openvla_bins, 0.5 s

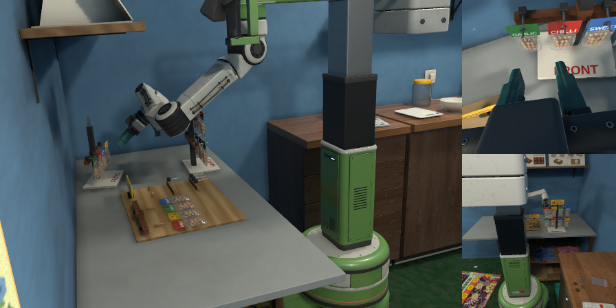R -454 -49 1857, -69 72 10, -17 -30 94, 42. Base. Camera 1459, -6 -96 -29

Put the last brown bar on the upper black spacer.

153 183 57 127 137 109 114 128 128 128
